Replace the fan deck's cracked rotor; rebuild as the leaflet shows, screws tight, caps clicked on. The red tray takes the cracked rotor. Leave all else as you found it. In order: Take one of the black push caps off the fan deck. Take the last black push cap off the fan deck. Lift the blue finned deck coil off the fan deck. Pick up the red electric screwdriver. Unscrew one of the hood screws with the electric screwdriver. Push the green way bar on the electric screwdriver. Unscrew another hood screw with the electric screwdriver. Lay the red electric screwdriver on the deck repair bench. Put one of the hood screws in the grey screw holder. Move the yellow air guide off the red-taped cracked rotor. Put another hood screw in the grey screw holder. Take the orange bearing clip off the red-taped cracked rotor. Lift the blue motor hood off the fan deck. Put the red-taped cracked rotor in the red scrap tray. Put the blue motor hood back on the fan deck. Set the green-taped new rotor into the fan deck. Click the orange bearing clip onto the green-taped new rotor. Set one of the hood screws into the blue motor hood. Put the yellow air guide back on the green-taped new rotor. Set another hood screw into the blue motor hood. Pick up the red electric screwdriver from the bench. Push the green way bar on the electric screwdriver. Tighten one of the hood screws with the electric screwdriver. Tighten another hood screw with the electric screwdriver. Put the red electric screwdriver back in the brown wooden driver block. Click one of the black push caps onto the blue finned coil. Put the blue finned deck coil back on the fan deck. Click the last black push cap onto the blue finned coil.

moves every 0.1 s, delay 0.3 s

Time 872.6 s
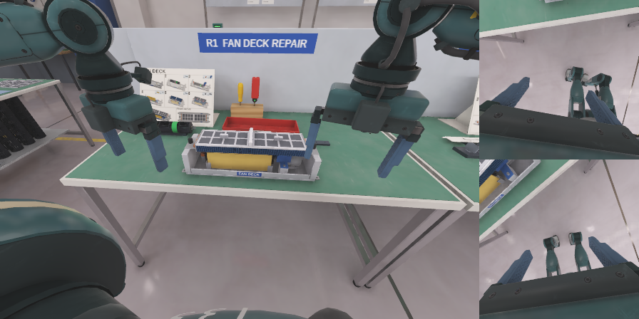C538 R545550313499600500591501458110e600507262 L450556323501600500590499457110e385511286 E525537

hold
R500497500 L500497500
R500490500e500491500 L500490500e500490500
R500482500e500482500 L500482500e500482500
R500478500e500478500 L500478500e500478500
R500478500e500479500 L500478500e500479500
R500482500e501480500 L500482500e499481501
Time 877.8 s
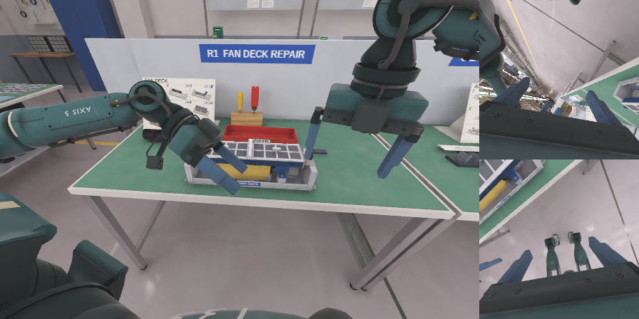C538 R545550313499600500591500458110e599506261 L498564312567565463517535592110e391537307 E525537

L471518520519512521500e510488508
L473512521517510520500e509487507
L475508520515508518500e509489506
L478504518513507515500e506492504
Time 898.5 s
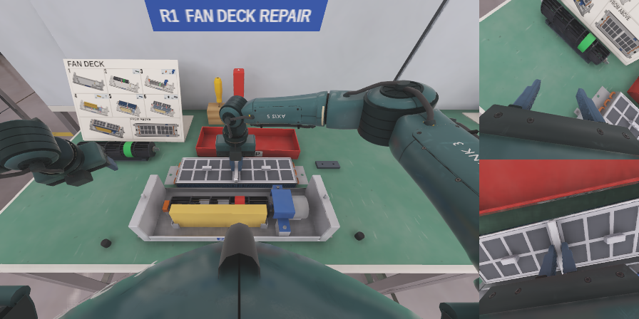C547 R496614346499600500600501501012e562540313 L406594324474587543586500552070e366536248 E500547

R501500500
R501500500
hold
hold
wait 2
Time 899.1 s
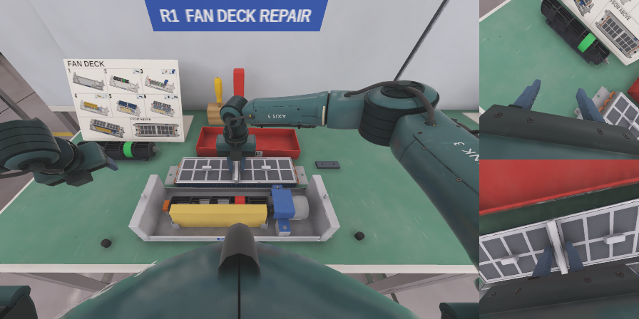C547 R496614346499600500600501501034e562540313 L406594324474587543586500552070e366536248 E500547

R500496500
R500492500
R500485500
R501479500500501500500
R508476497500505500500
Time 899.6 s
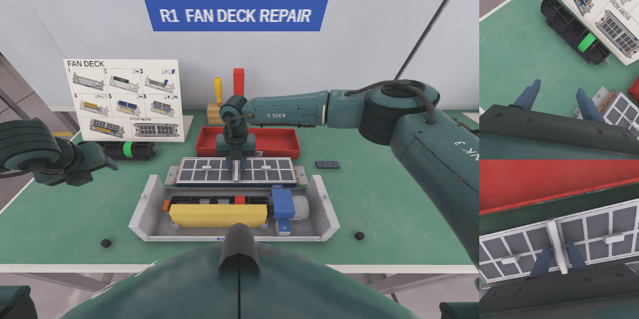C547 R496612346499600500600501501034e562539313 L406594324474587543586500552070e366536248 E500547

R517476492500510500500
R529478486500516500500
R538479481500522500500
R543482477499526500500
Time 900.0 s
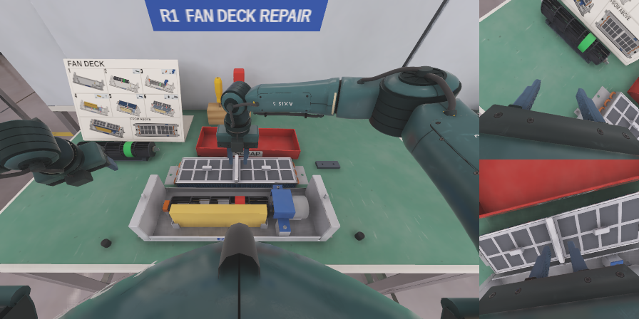C547 R501601343499600500599501490034e567533313 L406594324474587543586500552070e366536248 E500547

R545484475499528500500e548483481
R547486475499528500500
R547487475499528500500
R547488475499528500500
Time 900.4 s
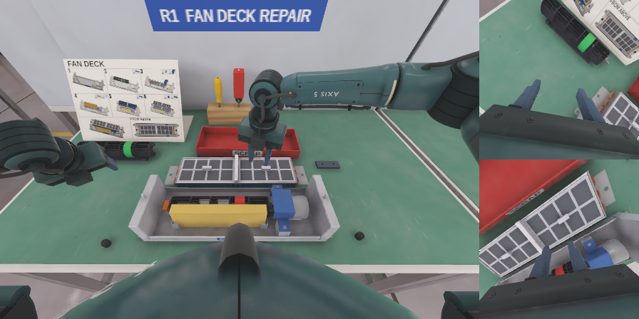C547 R520594334499600501588501453034e587526307 L406594324474587543586500551070e366536248 E500547

R547488475500528500500
R547489474499528500500
R547490474499529499500
R547490475499529499500e536500456
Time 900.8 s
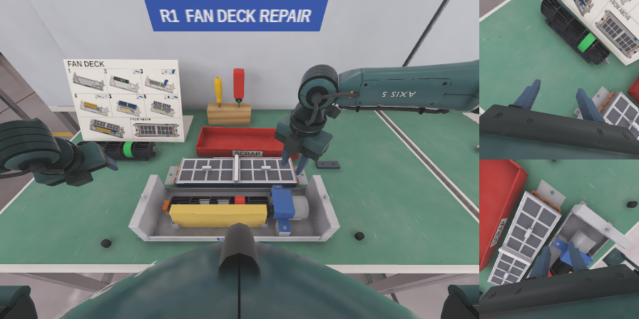C547 R539589324499600501565501424034e607523294 L406594324474587543586500551070e366536248 E500547

R547490475499528500500
R547490474499528500500
R546491475499528499500
R540492478499524499500
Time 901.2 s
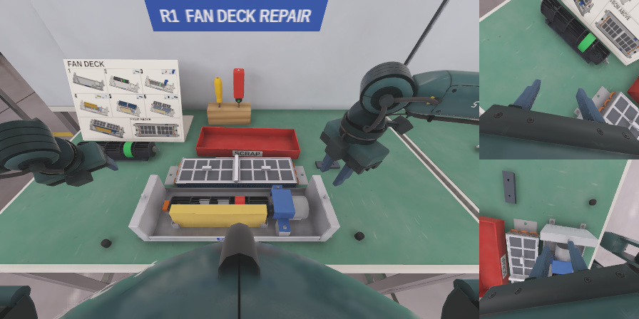C547 R559584313499600501527501404034e624524274 L406594324474587543586500551070e366536248 E500547

R533494483499520500500
R523496488500514500500
R514498493500508499500
R506499497
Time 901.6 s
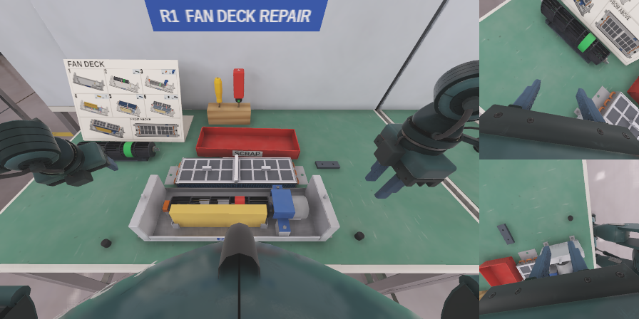C547 R576580304499600500491500400034e633531254 L406594324474587543586500552070e366536248 E500547

R502500499499501500500
hold
R500500500
B500500499
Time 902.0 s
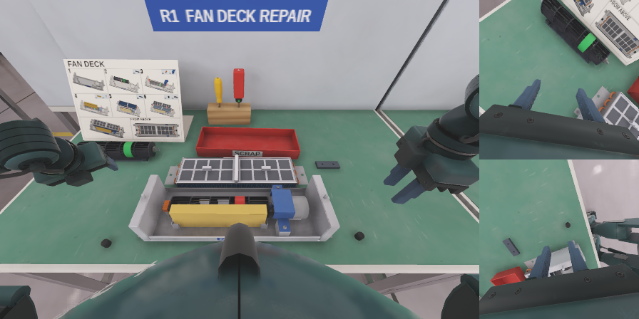C547 R580580302500600500484500401034e634532249 L406594324474587543586500552070e366536248 E500547

B500499492
B500498480
B501497465
B501497452
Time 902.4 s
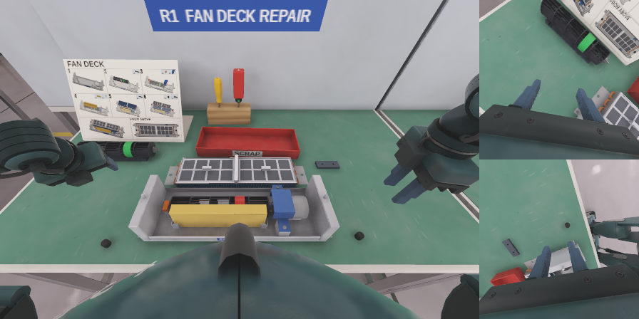C547 R580580302500600500484500401034e634532250 L406594324474587543586500552070e367536248 E500547

B501496441
B502495434
B502494430
B502494428
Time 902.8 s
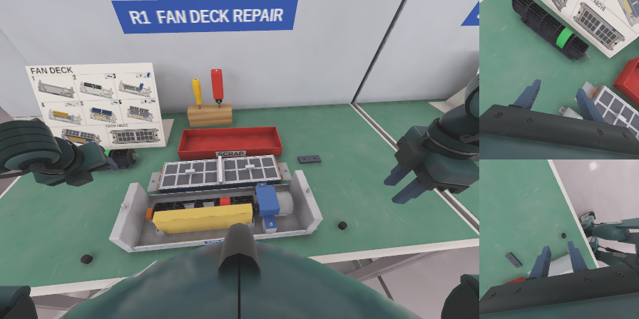C547 R580580302500600500484500401034e634532249 L406594324474587543586500551070e366536248 E500547

B501495429
B501496434
B501496442
B501496453
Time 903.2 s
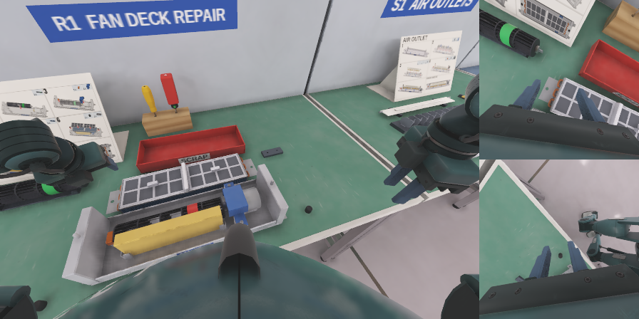C547 R580580302500600500484500401034e634532249 L406594324474587543586500552070e366536249 E500547

B501497465
B501498479
hold
hold
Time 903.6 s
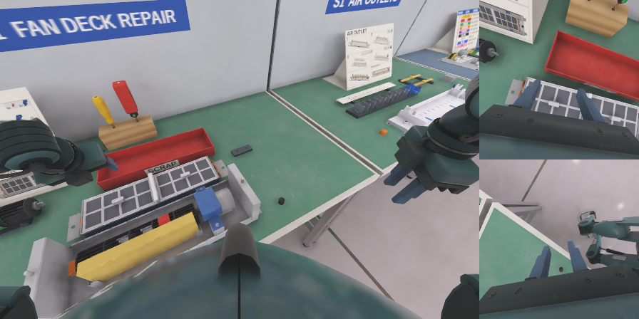C547 R580580302500600500484500401034e633532249 L406594324474587543586500552070e366536249 E500547

hold
hold
hold
L499498504
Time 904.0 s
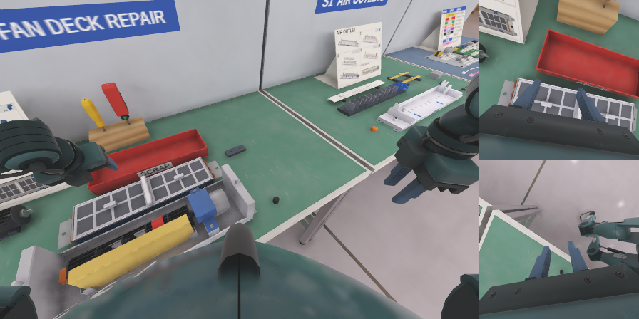C547 R580580302500600500484500401034e634532250 L406594324474587543586500552070e366536249 E500547

L498496509
L498493517
L497489525
L494485534
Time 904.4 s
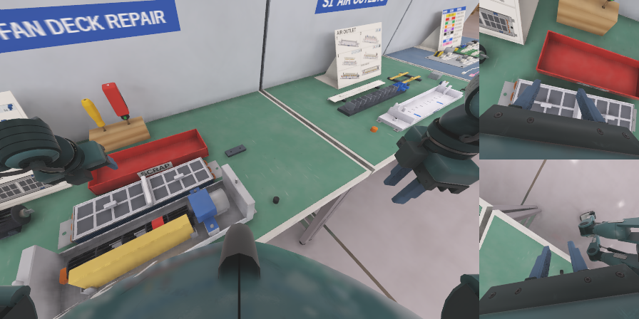C547 R580580302500600500484500401034e634532250 L406593326474587543586500552070e367536250 E500547

L493482540
L493481543
L493480544
L493480545501501500500e514487529
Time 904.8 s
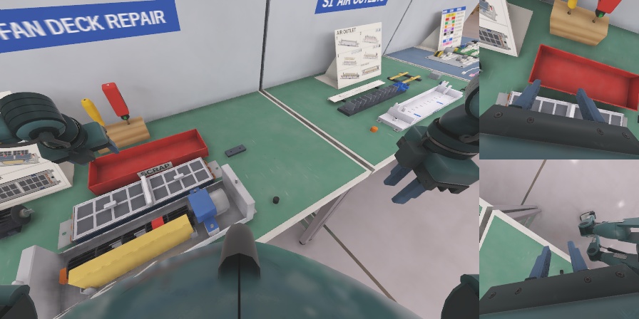C547 R580580302500600500484500401034e634532250 L403587340474587542586500552070e369533259 E500547

L492480545
L492480544
L492480544
L493481544
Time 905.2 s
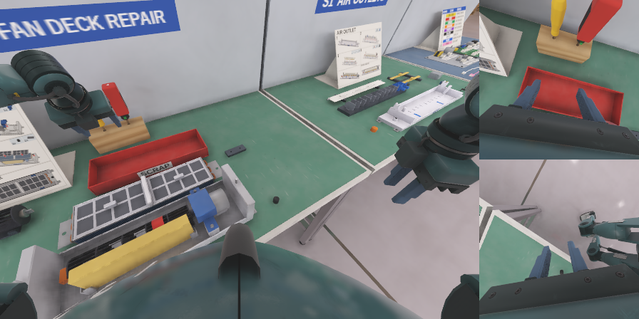C547 R580580302500600500484500401034e634532250 L400579359474587543586500551070e375527271 E500547

L493482542
L494485536
L495488529
L496492519
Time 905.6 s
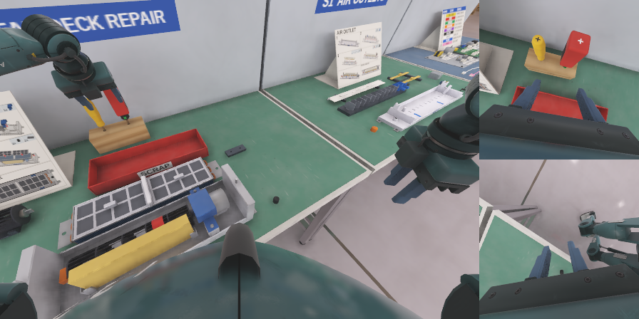C547 R580580302500600500484500401034e634532250 L397569381475587543586500551070e384524284 E500547

L497495511
L499498505
hold
hold
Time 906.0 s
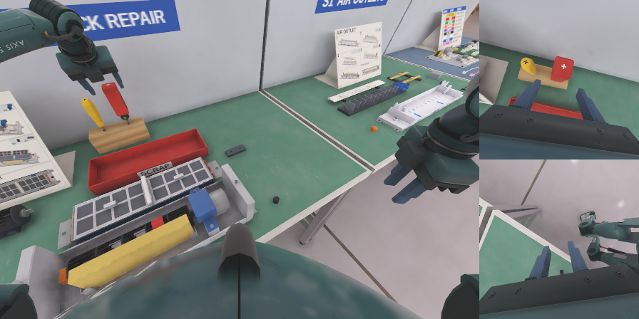C547 R580580302500600500484500401034e634532250 L395566388475587543586500551070e391523291 E500547

L500500500
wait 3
L499502501
L498504502500501500500
L497508503
L496512505500501500500
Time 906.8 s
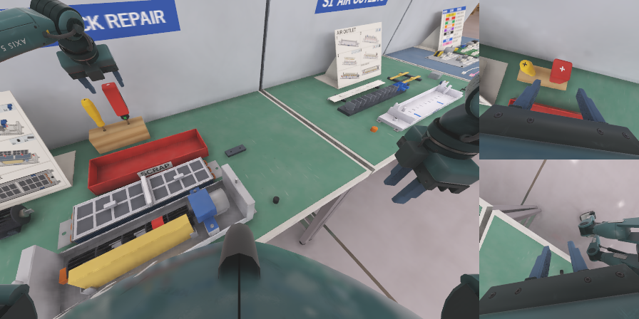C547 R580580302500600500484500401034e634532250 L395566388474587543586500551070e391523291 E500547

L495516508
L494519510
L494520510
L494520510
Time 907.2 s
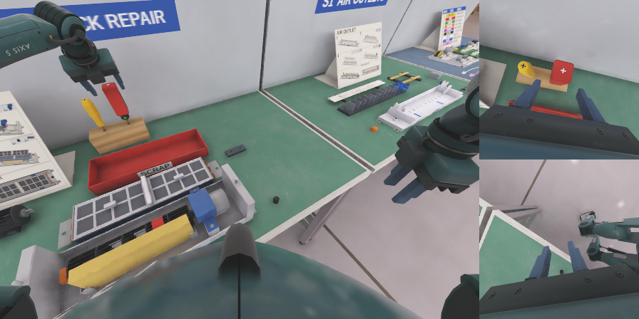C547 R580580302500600500484500401034e634532250 L394572391475587543587500550070e392526293 E500547

L495520510501500500500
L494519509
L495514507
L497509505
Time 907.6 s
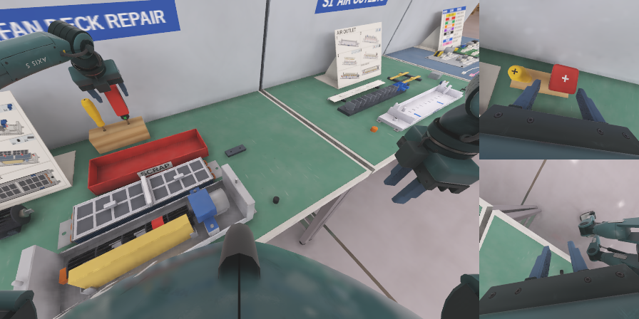C547 R580580302500600500484500401034e634532250 L391580394475587543587500550070e395530296 E500547

hold
L500501501
hold
L500500500500500500460
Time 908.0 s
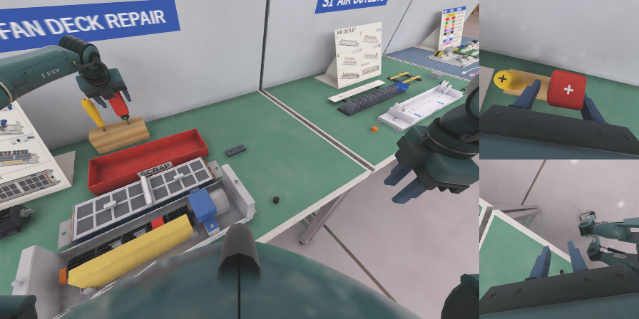C547 R580580302500600500484500401034e634532250 L390585397475587544587500550070e397532298 E500547

L500500500500500500460
L500500500500500500460
L500500500500500500460
L500500500500500500460
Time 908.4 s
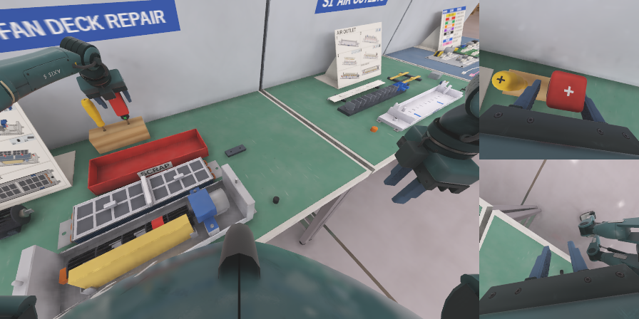C547 R580580302500600500484500401034e634532250 L390585397475586544587500550060e397533298 E500547

L501500500500500500490
L501500501500500500490
L501500501500500499490
hold
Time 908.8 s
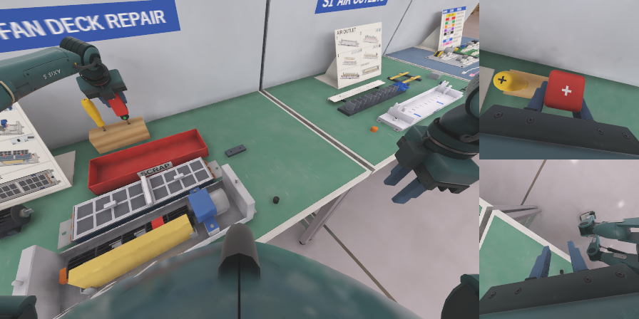C547 R580580302500600500484500401034e634532250 L389585397475586543587500550042e397532298 E500547

hold
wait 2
L501494500
L501487500
L501475500
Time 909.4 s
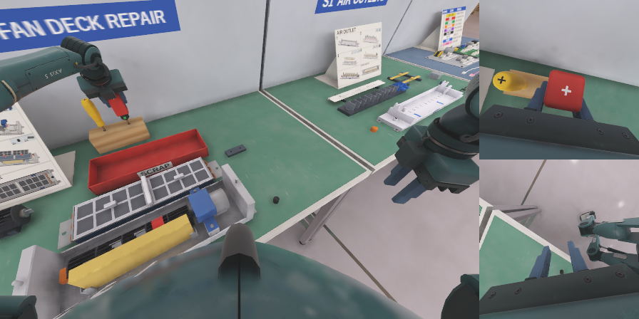C547 R580580302500600500484500401034e634532250 L389585397475587543587501550042e398532298 E500547

L501467500501500500500
L500464499
L501465498
L506470495501502498500
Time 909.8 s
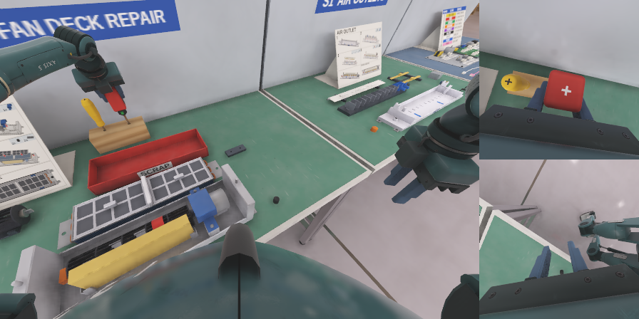C547 R580580302500600500484500401034e634532250 L390574397474587543587501550042e398529298 E500547

L515476492500504497500
L527483486500506496500e488489488
L540487481501509495500e483492484
L546490477501511493500e483495485
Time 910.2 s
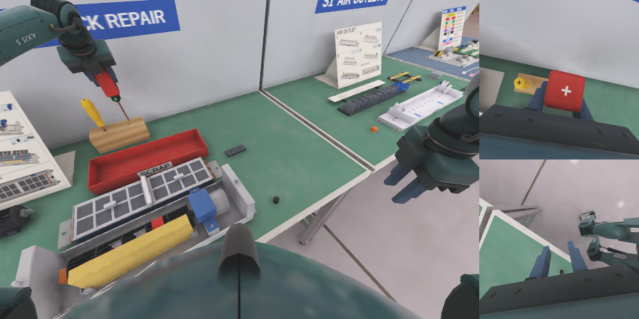C547 R580580302500600500484500401034e634532250 L393564395478587544588498547042e397523296 E500547

L548492476500511492500
L548495475500511492500
L549496475501511492500
L549496475501511492500
